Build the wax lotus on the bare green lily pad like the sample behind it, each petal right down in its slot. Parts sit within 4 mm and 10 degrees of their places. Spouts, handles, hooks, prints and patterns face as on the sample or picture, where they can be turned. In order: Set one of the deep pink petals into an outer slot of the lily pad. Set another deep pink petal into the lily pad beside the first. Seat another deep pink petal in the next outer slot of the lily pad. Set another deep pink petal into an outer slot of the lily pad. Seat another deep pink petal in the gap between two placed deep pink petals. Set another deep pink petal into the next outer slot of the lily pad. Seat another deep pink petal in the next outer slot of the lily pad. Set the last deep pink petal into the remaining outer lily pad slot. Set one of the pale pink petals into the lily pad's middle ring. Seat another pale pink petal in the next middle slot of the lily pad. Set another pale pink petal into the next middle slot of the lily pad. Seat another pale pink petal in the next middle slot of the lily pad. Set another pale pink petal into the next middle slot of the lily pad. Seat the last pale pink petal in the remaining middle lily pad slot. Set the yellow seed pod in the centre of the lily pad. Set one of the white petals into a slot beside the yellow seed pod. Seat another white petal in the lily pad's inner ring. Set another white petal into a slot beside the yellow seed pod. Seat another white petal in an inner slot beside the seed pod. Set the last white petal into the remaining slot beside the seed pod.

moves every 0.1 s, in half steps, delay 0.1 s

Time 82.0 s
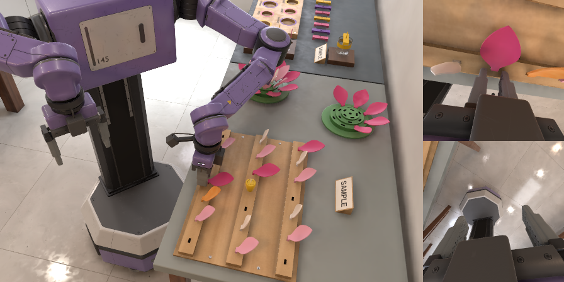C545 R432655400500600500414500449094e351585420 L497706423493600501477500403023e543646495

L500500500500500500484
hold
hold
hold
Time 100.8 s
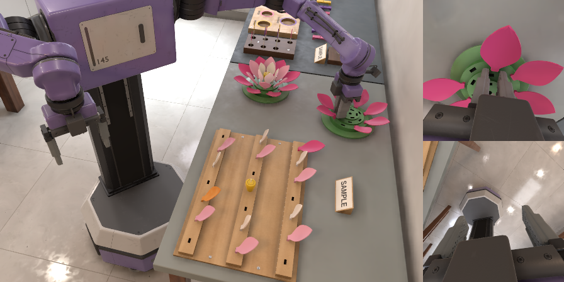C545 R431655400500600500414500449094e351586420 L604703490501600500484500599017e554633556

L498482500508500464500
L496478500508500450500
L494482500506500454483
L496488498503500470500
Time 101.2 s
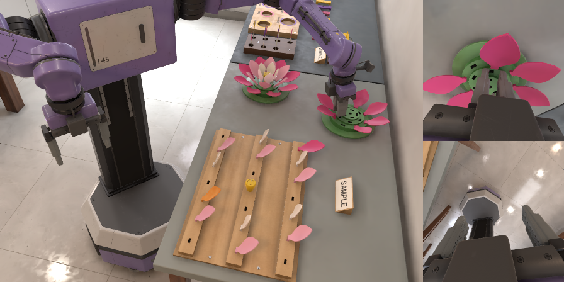C545 R432655400500600500414500449094e351586420 L604701490522597504484499599017e553632560

hold
hold
L502506500
L500512502
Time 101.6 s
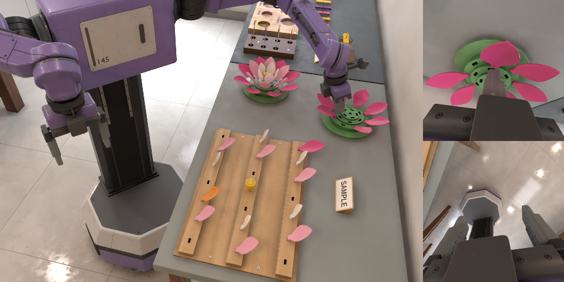C545 R432655400500600500414500449094e351586420 L603700490531595505484500599000e552632562

L500520502
L502524502
L502524500
L502522502
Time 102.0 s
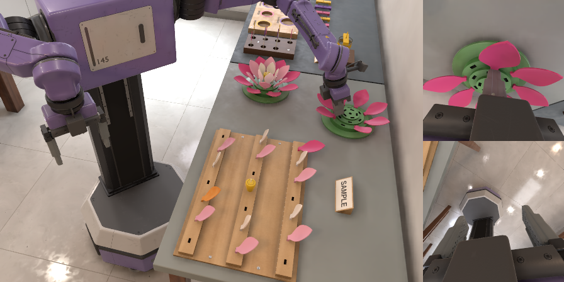C545 R431655400500600500414500449094e351586420 L604703490531595505484500599000e552632562

L502518502
hold
L500510500
hold
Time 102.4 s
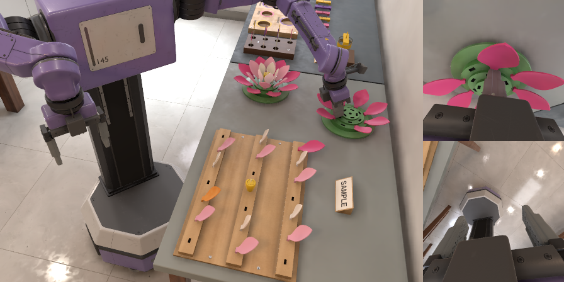C545 R431655400500600500414500449094e351586420 L604704490531595505484500599000e552632561

hold
L500496500
L500478500
L500444500500498502500
L494414498500492502500
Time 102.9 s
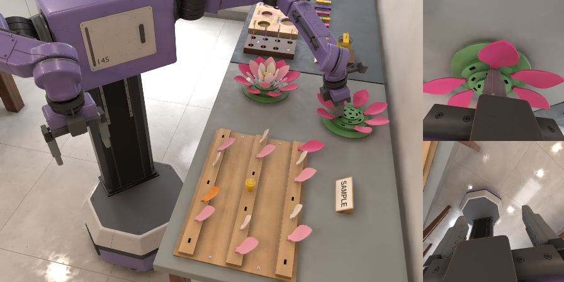C545 R432655400500600500414500449094e351586420 L604702490531595505484500599000e552632561

L477410485498466504500
L459424472498434506523
L448452459498406508500
Re500500498 L446470455496390508500e521508431
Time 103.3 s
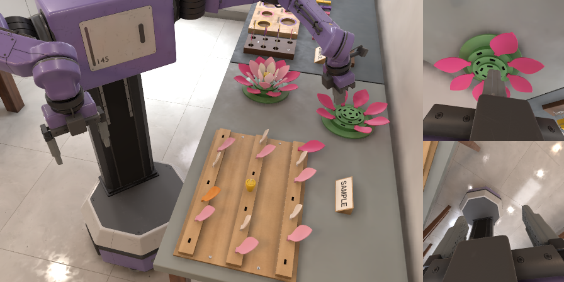C545 R431655400500600500414500449094e351586420 L599688487526596510461501592012e553631560

L444486455494384508500
L442492457492380508500
L442496455492380506500
L442496453490380506500
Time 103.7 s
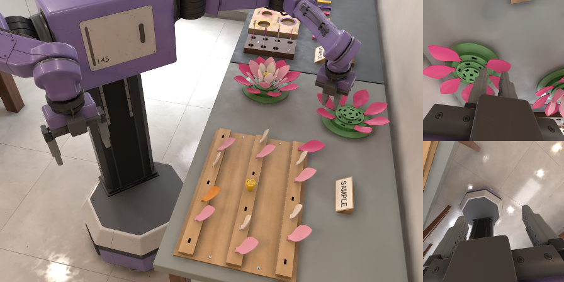C545 R432655400500600500414500449094e351586420 L590685479511597519411501546023e556632549

L442498451490382502500
L444500451490380500500e501500478
L444500449490380498500
L446502449490380498500
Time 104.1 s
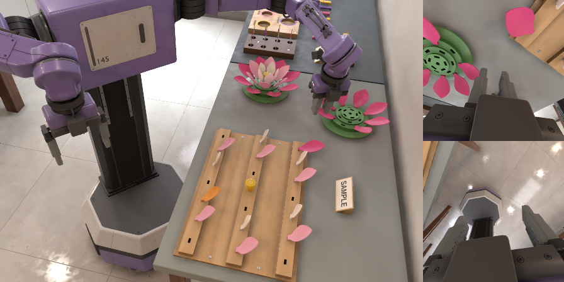C545 R432655400500600500414500449094e351586420 L580685471497599516403501476023e557630543

L448502449490382496500
L450504450490384494500
L446510447492392492500
L446518447494406494500e503502482
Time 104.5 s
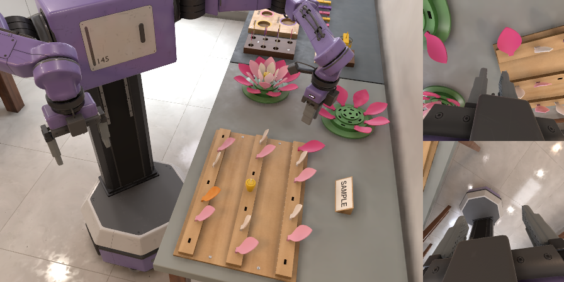C545 R432655400500600500414500449094e351585420 L571686462492600506442500418023e557629541

L458526458498436496500e499508480
L473528473498464498500e501510482
L489520487e500506490
hold
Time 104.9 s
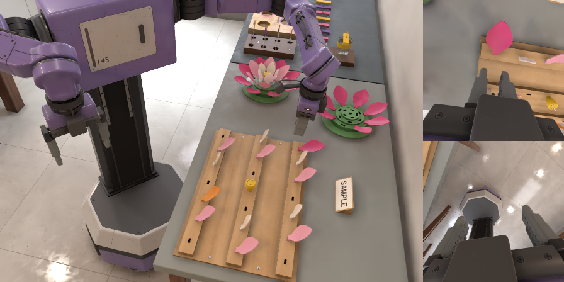C545 R432655400500600500414500449094e351586420 L564690455494600502476500403023e557630538

hold
hold
hold
L500516500
L500532502
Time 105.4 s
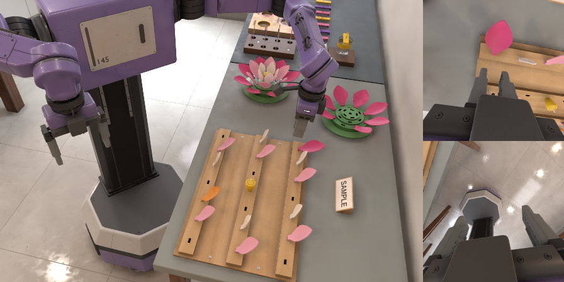C545 R432655400500600500414500449094e351586420 L563690455494600501477500403023e557630538

L498554502
L500562502
L500564500
L500556500
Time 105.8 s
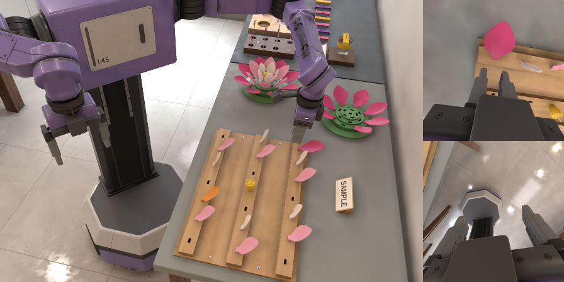C545 R432655400500600500414500449094e351586420 L563698455494600502476500403023e557632537

L498538500
L498524500
L500510500
hold
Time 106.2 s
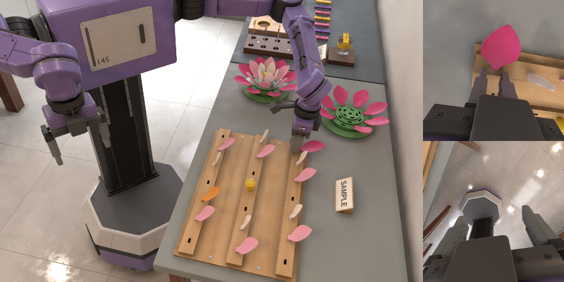C545 R432655400500600500414500449094e351586420 L563706455494600502476500403023e557634536

hold
L500500500500500500484
hold
hold
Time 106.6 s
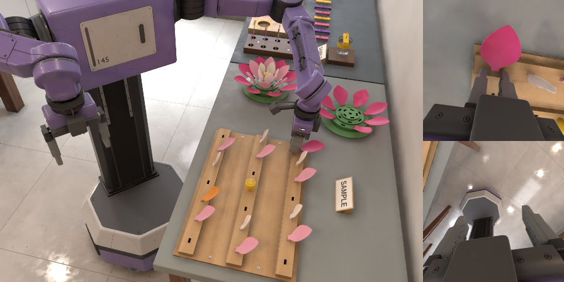C545 R432655400500600500414500449094e351586420 L563706455494600501476500403022e557634536

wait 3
L500490500500500500504
L500476500e500498502
L500452500e500496510
L500430502
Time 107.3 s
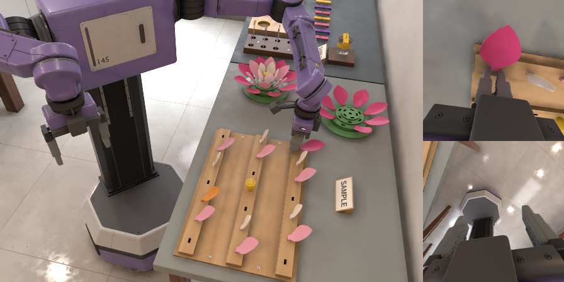C545 R432655400500600500414500449094e351586420 L563705455494600501476500403011e557634536

L500406502
L504394506500504500500
L519406525500522500500
L536430548500544498500
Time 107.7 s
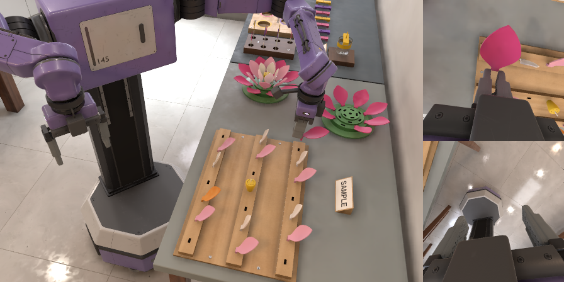C545 R432655400500600500414500449094e351586420 L564691456494600501476499403011e557630538

L555458569500576498500
L566476575500598498500
L574488576500614498500
L577496570498618496500
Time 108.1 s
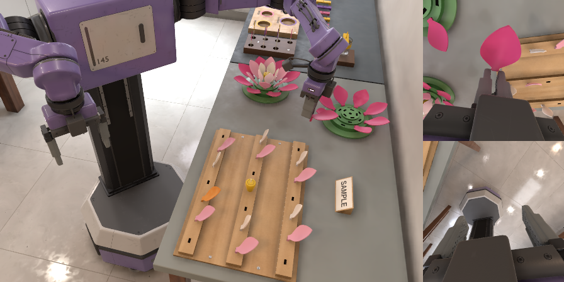C545 R432655400500600500414500449094e351586420 L572681465496600502441499419011e557628546

L583500562496620496500
L587504554496620498500
Re498500500 L594508545496620498500e498510510
L596514537496618498500e500512498
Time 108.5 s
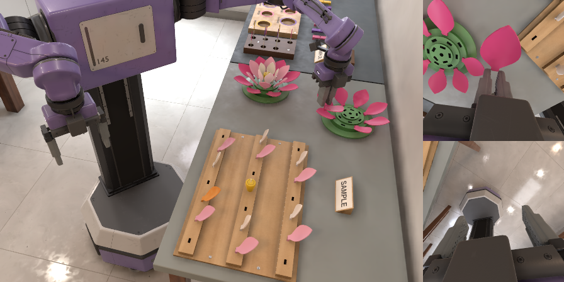C545 R431655400500600500414500449094e351586420 L586680477499600502403499477011e555628553

L597530531496612498500e503514486
L591546524496600500500e505514478
L567570515498572500500
L542586508498540498500
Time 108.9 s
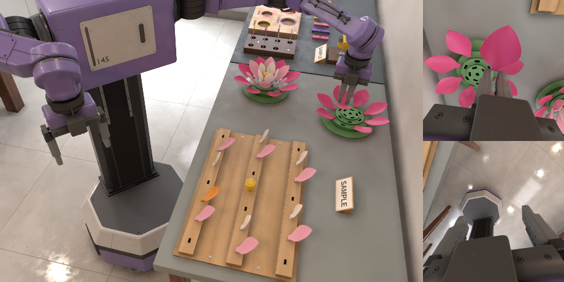C545 R432655400500600500414500449094e351586420 L602685483499600501410499543011e555631552

L518580501
L504560500
L498532498
L498514500500502500500
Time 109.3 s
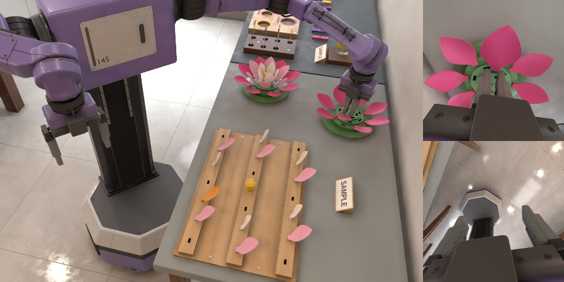C545 R432655400500600500414500449094e351586420 L608698484500600500419500558011e556633549

hold
hold
hold
L498506498
L498512498
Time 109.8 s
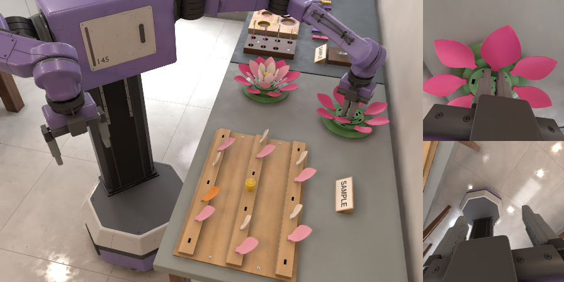C545 R432655400500600500414500449094e351586420 L608700484500600500419500559011e556634549

L500516500
L500516500
L500514500
L498512500
